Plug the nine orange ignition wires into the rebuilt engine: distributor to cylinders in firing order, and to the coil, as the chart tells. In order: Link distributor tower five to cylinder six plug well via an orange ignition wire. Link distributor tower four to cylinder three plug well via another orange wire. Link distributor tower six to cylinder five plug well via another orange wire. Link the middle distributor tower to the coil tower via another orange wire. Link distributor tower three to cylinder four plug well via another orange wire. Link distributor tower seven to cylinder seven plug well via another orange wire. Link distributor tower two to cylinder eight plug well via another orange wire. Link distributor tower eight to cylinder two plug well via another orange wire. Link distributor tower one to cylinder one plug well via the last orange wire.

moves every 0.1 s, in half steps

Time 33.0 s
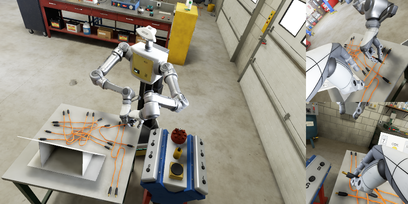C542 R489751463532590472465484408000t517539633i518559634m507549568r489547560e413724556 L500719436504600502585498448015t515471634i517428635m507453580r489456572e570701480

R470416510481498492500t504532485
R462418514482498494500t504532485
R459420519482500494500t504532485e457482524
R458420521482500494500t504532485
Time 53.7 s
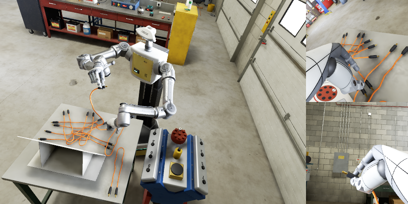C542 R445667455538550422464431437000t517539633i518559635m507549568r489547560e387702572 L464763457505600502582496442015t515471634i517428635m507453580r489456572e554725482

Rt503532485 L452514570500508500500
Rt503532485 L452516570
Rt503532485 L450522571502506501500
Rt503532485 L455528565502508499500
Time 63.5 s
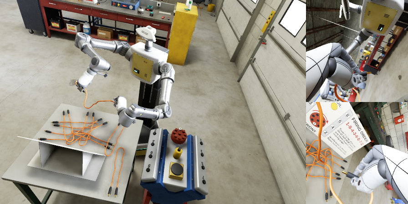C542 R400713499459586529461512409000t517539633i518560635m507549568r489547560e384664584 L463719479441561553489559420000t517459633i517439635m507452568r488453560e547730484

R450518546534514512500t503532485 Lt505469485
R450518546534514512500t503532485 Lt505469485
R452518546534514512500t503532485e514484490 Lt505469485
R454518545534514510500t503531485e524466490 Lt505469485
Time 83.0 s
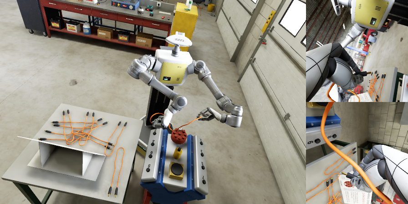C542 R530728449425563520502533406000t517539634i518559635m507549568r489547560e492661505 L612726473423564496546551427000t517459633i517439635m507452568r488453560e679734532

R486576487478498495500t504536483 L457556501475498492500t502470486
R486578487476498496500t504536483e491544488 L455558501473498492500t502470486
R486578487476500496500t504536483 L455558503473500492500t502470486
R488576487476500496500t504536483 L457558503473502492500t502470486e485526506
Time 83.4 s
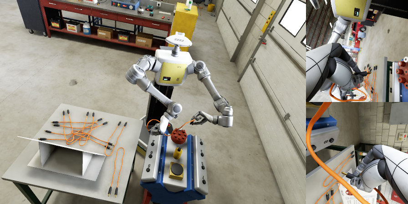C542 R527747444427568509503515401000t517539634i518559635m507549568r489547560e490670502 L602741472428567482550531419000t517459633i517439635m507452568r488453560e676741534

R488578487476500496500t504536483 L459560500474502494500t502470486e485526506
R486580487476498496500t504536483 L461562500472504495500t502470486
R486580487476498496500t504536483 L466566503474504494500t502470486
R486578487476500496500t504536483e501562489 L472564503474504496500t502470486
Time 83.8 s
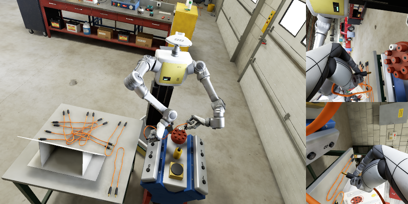C542 R525763440429570497503499400000t517539634i518559635m507549568r489547560e488682500 L595754471430565471548514413000t517459633i517439635m507452568r488453560e673748536

R486578487476500496500t504536483e506562490 L478564504476504496500t502470486
R490576486477500498500t504536483e508564492 L486558504483504496500t502470486
R493572487479498497500t504536483e509566494 L490550503489504499500t502470486
R499560490485498498500t504536483e513558495 L496532501t502470486
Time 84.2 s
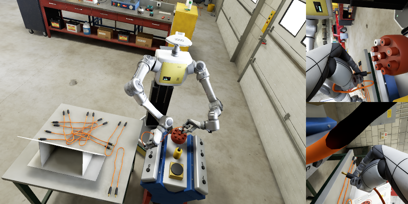C542 R524779437430571486503484401000t517539634i518559635m507549568r489547560e490694498 L592766471430563466545503411000t517459633i517439635m507452568r488453560e671754539

R507546494491500498500t504536483e519546495 L499520502t502470486
R510530497496500499500t504536483e521532494 Lt502470486
R508516500t504536483 Lt502470486
R504504501t504536483 Lt502470486
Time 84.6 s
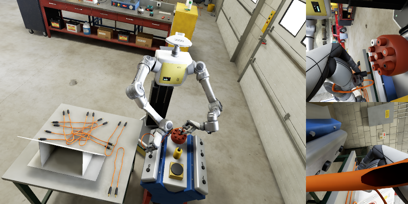C542 R525785436431570485503481402000t517539634i518559635m507549568r489547560e493700498 L592768471430563466545503411000t517460633i517439635m507452568r488453560e670755540

Rt504536483 Lt502469486i507533481
Rt504536483 Lt502469485
Rt504536483 Lt502468485
Rt504536483 Lt503468485
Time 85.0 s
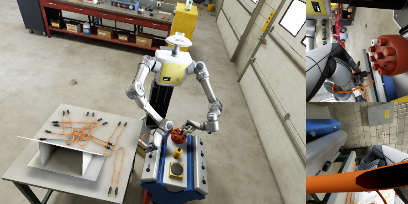C542 R525785436431571484503481402000t517539634i518559635m507549568r489547560e493701498 L592768471430563466545503411000t517462634i517438635m507452568r488453560e671755540

Rt504536483 Lt503467485
R502498501t504536483 L501498502t503467485
R504496501t504536483 L502498501t503467485
Rt505536483 Lt503467484
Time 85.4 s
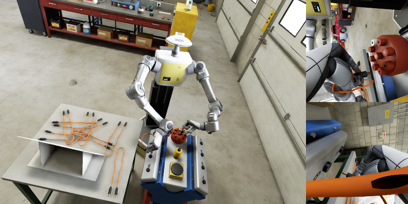C542 R526785435431571484503481402000t517539634i518559635m507549568r489547560e493701498 L592768471430563466545503411002t516462634i517438635m507452568r488453560e671755540

Rt505536483 Lt503466484
Rt505536483 Lt503466484
Rt504536483 Lt503466484
Rt505536483 Lt503466484
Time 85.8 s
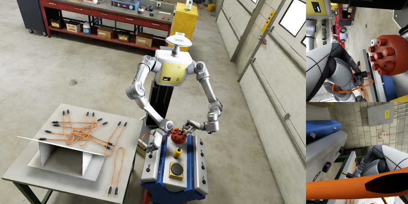C542 R526785435431571484503481402000t517539634i518559635m507549568r489547560e493701498 L592768471430563466545503411002t516463634i517438635m507452568r488453560e671755540

Rt505536483 Lt503466484
Rt505536483 Lt503466484
Rt505536483 Lt503466484
R499500502t505536483 L499500504t503466484
R502504501t505536483 L499504504t503466484i507533482
R507512502499498498500t505536483 L499510502498500501500t504466484
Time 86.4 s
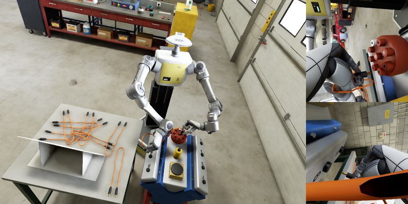C542 R526785435431571484503481402000t517539634i518559635m507549568r489547560e493701498 L592768471430563466545503411002t516463634i517438635m507452568r488453560e671755540

R511520501501498498500t505536483 L499518502t504465484
R512524499501498498500t505536483 L499522502498500499500t503465484
R512524499t505536483 L499522502t503466484
R513520501501498498500t505536482 L499518502t503466484
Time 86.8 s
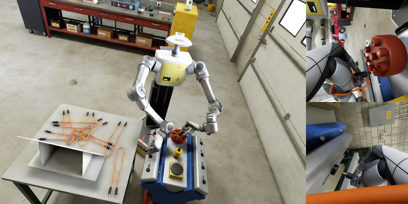C542 R529790435432572484504482402000t516538634i518559636m507549568r489547560e495705497 L592773471430563465545502411002t516463634i517438635m507452568r488453560e670757541

R511514501t505537482 L499512504498500501500t503466484
R507510502t505537483 L499508504t504465484
R505508503t505537483 L499506502t504465484
R504506501t505537483 L499506502t504465484
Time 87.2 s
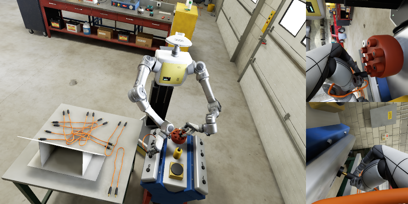C542 R530793435433572484504482402001t516537635i518560636m507549568r489547560e497707497 L592775471430562465545501411002t516463634i517438635m507452568r488453560e670758542

Rt505538482 Lt503466485
Rt505538482 Lt504466484
Rt505538482 Lt504466484
Rt505539482 Lt504466484
Rt505539482 Lt504466484
Rt505539482 L498500501t504466484
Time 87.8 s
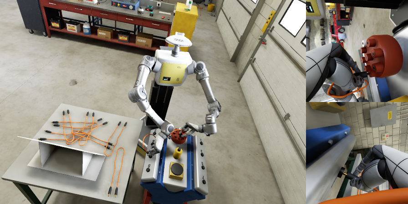C542 R531794435433572484504482402002t516536635i518561636m507549568r489547560e497708497 L592776471430562465545501411002t516463634i517438635m507452568r488453560e670759542

R501500502t505539482 Lt504466484
R504504501t505539482 L498506501t504465484
R509510502t505539482e518506499 L499512502t504465484
R511514501t505539482 L499518502t504466484
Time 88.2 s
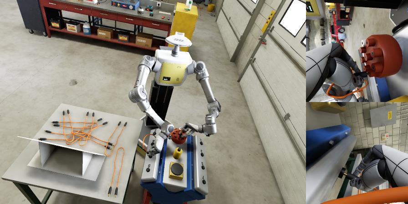C542 R531794434433572484504482402002t516536635i518561636m507549568r489547560e499708497 L592777471430562465545501411002t516463634i517438635m507452568r488453560e669758542

R511514501t505539482 L499518502t504466484
R511514501t505539482 L499518502t504466484
R511516501t505539482 L500520500t504465484
R510516499t505539482 L500522500t504465484
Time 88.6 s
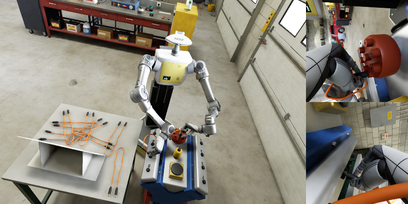C542 R532796435432572484504482402002t516536635i517561636m507549568r489547560e501709497 L592778471430562464545500411002t516463634i517438635m507452568r488453560e669758543

R510514499t505539482 Lt504464483
Rt505539482 L498514501t504464483
Rt505539482 Lt504464483
R505508503t505539482 L498508501t504464483
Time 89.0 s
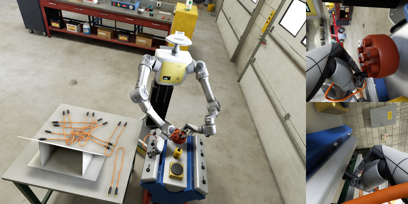C542 R532796434432572484504482402003t516536635i517560636m507549568r489547560e501710497 L592779471430562464545500411002t516463634i517438635m507452568r488453560e668759543

R503504503t505539482 L499504502t504464483
R499498504t505539482 L499498502t504464483
R497494505t505539482 L501494502t504464483
Rt505539482 L501494502t504464483
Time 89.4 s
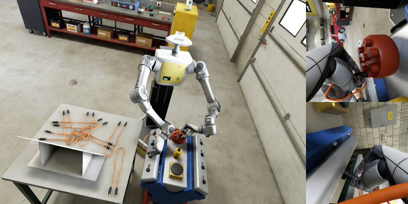C542 R532796434433572484504483402003t516536635i518561636m507549568r489547560e500709497 L592778471430562465545501411002t516463634i517438635m507452568r488453560e669759543

Rt505539482 Lt504465484
Rt505539482 L499494504t504465484
Rt505539482 Lt504465483
Rt505539482 Lt504465483
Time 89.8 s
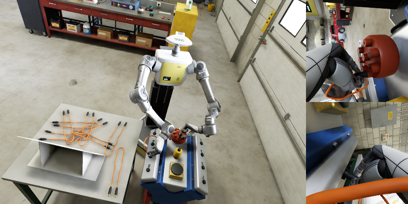C542 R532796434433572484504483402003t516536635i518561636m507549568r489547560e499709497 L592778471430563465545501411002t516463634i517438635m507452568r488453560e669759543

Rt505539482 Lt504465483
Rt505539482 Lt504465483
Rt505539482 Lt504465484
Rt505539482 L499496504t504465484
Rt505539482 Lt504465484
Rt505539482 Lt504465483
Rt505539482 Lt504465483
Rt503526490i504474489 Lt502476491i504522490
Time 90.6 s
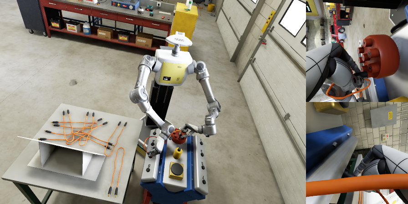C542 R532796434433572484504482402002t516536635i518561636m507549568r489547560e499709497 L592778471430562465545501411002t516463634i517438635m507452568r488453560e669759543

Rt501506498i501494498 Lt501494498i501505498
Rt500499500i499500500 Lt500501500i499500500
Ri499500499 Li498500500
Rt500499500i500500499 Lt500501500i499500500
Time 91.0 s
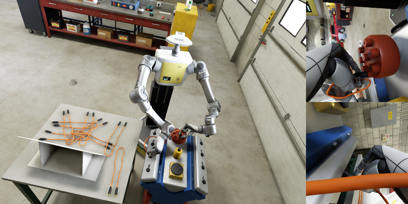C542 R532796434433572484504482402006t516534635i517563637m507549568r489547560e499709497 L592778471430562465545501411005t516465634i518436636m507452568r488453560e669759543

Li499500500
Rt500497500i500502500 Lt500503499i499497499
Rt499495499i499506499m500498503r500498504 Lt499507499i499492499m500501505r500502504
Rt499494499i498511499m500499504r500499506 Lt499507500i499491500r500501505
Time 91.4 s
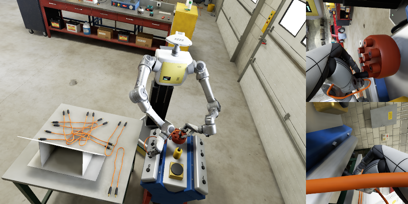C542 R532795435433572484504482402009t515532635i517566636m507548569r489546561e499709497 L592778471430562465545501411010t516468634i517433635m507452569r489453561e669759543

Ri499508499m500499508r500499506 Lt499504501i499494501m500501508r500501506
Rt500498500m500501505r500499506 Lm500500506r501501506
Ri500500501m500500503r500498505 Lt500499500r501501505
Rt500501500i500499500m500500502 Lr500502504
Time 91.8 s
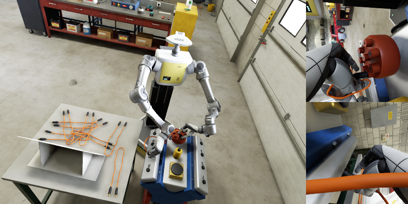C542 R532796435433572484504483402017t515528634i516574635m507548575r489544569e499709497 L592778471430562465545501411017t515472634i516427636m507453577r489455569e669759543

Rm500500502 Lm500500502r500501503
Rm500500502r500500501 Lm500500502
Rm500500502 Lm499500502
R501496502m499500502 L502496501m499500502
R505490503m499500502 L507494504
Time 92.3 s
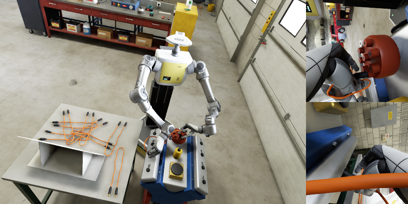C542 R532795435433572484504483402015t515529634i516573635m507547578r489544571e499709497 L592778471430562465545501411016t515471634i516427636m506453580r489456571e669759543

R512482505m500500502 L517492510m500500501
R519468508 L527484516
R521454509m500500501 L532472519
R517444510504498499500 L533452516
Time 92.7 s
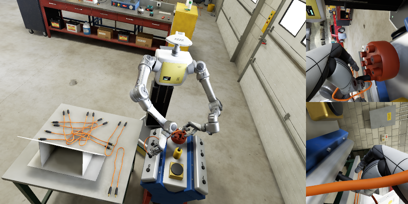C542 R536788436433572484504483402015t515529634i516573635m507547580r489544571e500705497 L598774474430562465546501411016t515472634i516427636m507453580r489456571e673758545

R509444510510494497500e489454499 L528436513500500500500
R497456511517486494500 L520422505
R491470513523480492500 L515416500
R487480514526478489500 L512414497502500499500
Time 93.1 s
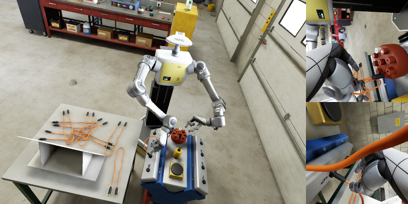C542 R536781438437577487515495401015t515529634i516573635m507547580r489544571e494696498 L602758474431563464546501411016t515472634i516427636m507453580r489456571e678752544

R487484514528476489500 L511420495505498497500
R485486514528476489500 L516428492512494491500
R487484512528476489500 L522434490519490485500
R487484512530476488500 L526438487522486482500
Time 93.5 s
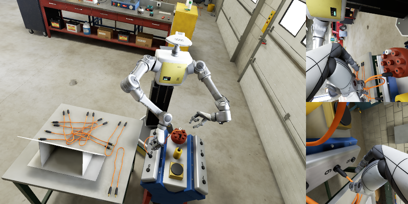C542 R534778440445583493532513406015t515529634i516573635m507547580r489544571e483689501 L607744472437571468551506414016t515472634i516427636m507453580r489456571e680742538

R487484512530476488500e465470515 L528440487524482479500
R487486514528476489500e472472513 L529442486525480477500
R487486514528476489500e473470515 L530442488523478477500
R487484512530476488500 L532446488523478477500
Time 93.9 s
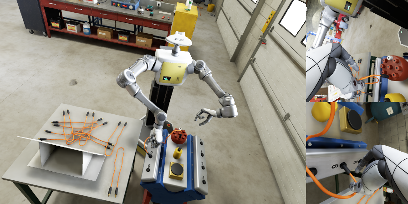C542 R532776443451587500548527416015t515529634i516573635m507547580r489544571e476682504 L613734470452583473562511423016t515472634i516427636m507453580r489456571e682728533

R487484512530476488500 L535450485522476480500
R488484511528476489500 L539458482520474480500
R488486511528476489500 L544468480520472480500
R487486512530476488500 L551476481520472480500e511442495
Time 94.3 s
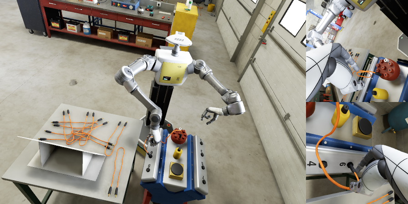C542 R529773446458590512566539436015t515529634i516573635m507547580r489544571e472678506 L623725466471594481579512440016t515472634i516427636m507453580r489456571e683717530

R489486513530476488500 L554484478518472481500e516434500
R487486514529478491500 L556486477516470481500e513444501
R486484518527478491500 L556486477514468484500
R478476528521482493500 L556486477515466486500
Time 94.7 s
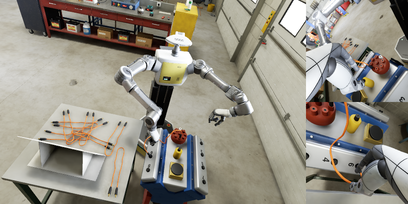C542 R527770449461590522578545456015t515529634i516573635m507547580r489544571e471679507 L636723461485598488591509460016t515472634i516427636m507453580r489456571e687706531

R469464539515488494500 L556486477513466486500
R456450555510494497500 L557486479513466486500
R449442565 L557486479511466487500
R446440570e443458550 L557488479509464487500
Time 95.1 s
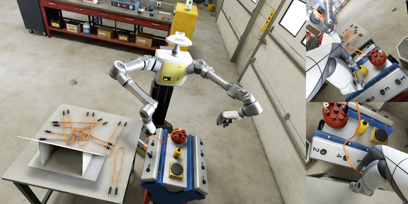C542 R518760460463589525581545462015t515529634i516573635m507547580r489544571e461674514 L648721456496600496599503484016t515472634i516427636m507453580r489456571e687700531

R446440570e446458553 L554488478510464489500
R448440569 L554488478508466492500
R453440566 L550492479506468492500
R470438559502498499500 L538492486504476493500
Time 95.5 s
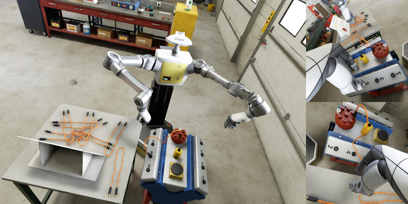C542 R509750471463589525581544462015t515529634i516573635m507547580r489544571e448665527 L658719452501600502600499506016t515472634i516427636m507453580r489456571e687696531

R496434549501496496500 L523494494503486495500
R531432533502492491500 L510496499499494498500
R559432520501490489500e521474493
R578432513501490487500 L502500501
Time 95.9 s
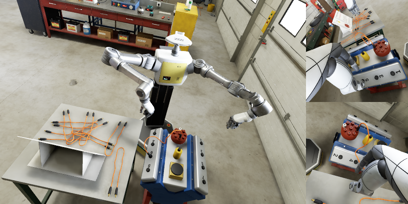C542 R516734479468592522586538467015t515529634i516573635m507547580r489544571e445660532 L662718451503600504599497513016t515472634i516427636m507453580r489456571e687695531

R585436511501490487500 L502500501500500500500
R588450512502488485500
R590462514500488484500
R595476515500488484500e544492464
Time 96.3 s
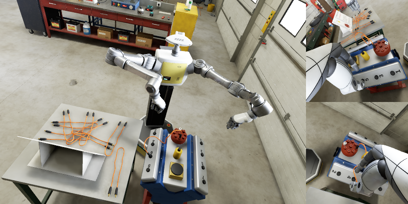C542 R535725481476595520592529475015t515529634i516573635m507547580r489544571e452657527 L662718451503600504599497513016t515472634i516427636m507453580r489456571e687695531

R588484514500490485500
R554492509
hold
R499500502499500498500
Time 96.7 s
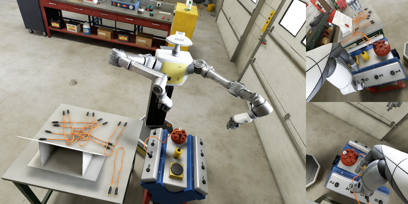C542 R545724482479596520594525478015t515529634i516573635m507547580r489544571e457656523 L662718451503600504599497513016t515472634i516427636m507453580r489456571e687695531

hold
hold
R539494506500494494500
R584488511499490488500
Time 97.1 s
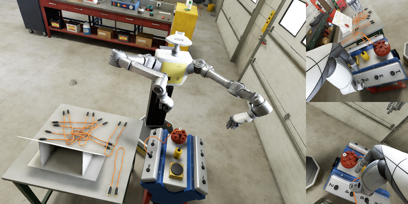C542 R550723483482596519596522481015t515529634i516573635m507547580r489544571e459656522 L662718451503600504599497513016t515472634i516427636m507453580r489456571e687695531

R605486514498488486500e559502458
R605486514500488484500e562502459
R603486515500488484500e562506461
R601486515500488484500e562512461
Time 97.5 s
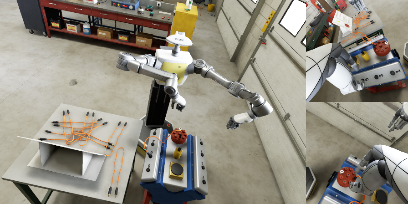C542 R572721486490598518599512490015t515529634i516573635m507547580r489544571e471656514 L662718451503600504599497513016t515472634i516427636m507453580r489456571e687695531

R597488516498488484500e563514463
R592488513498490484500e560514468
R571492510499492488500e547514475
R547494506500494492500 L497498503
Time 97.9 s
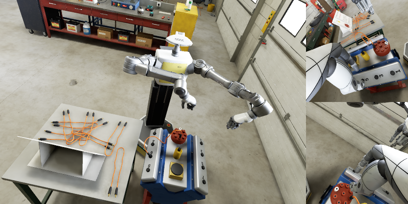C542 R590719488497598517600503497015t515529634i516573635m507547580r489544571e483658509 L662718451503600504599497513016t515472634i516427636m507453580r489456571e687695531

R520496505
R503496503499500496500
hold
R497498503
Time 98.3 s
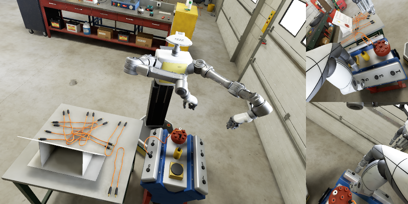C542 R591718488499599517600501497015t515529634i516573635m507547580r489544571e484658508 L662718451503600504599497513016t515472634i516427636m507453580r489456571e687695531

hold
hold
R499500502
R497500503
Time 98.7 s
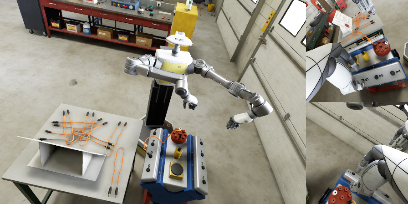C542 R591718488499599517600501497015t515529634i516573635m507547580r489544571e484658508 L662718451503600504599497513016t515472634i516427636m507453580r489456571e687695531

hold
hold
hold
hold
B500495498
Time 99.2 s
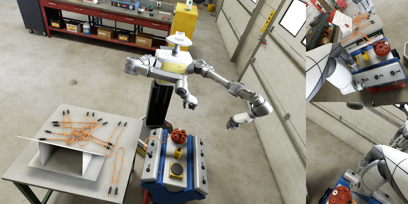C542 R591719488499599517600501497015t515529634i516573635m507547580r489544571e484659508 L662718451503600504599497513016t515472634i516427636m507453580r489456571e687695531

B499486495
B497476492
B496466489
B495457485
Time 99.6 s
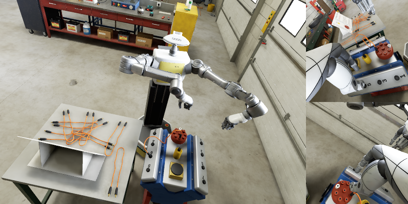C542 R583719488499599517600502496015t515529634i516573635m507547580r489544571e472659510 L653719449502600504599497511016t515472634i516427636m507453580r489456571e676695528

B494448482
B493442480
B493437478
B492433477
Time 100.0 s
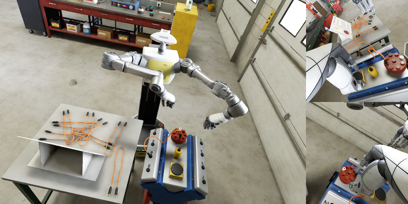C542 R553719487501599517600501490015t515529634i516573635m507547580r489544571e443659516 L621718445503600504600497506016t515472634i516427636m507453580r489456571e647695522

B492430476
B491428475
B491429475
B492432476
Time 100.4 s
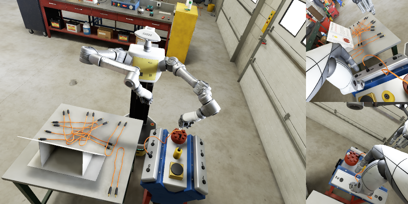C542 R514719489502599517599501483015t515529634i516573635m507547580r489544571e406658525 L579718442503600503600497499016t515472634i516427636m507453580r489456571e611695518

B492435477
B493440479
B494446481
B495454484
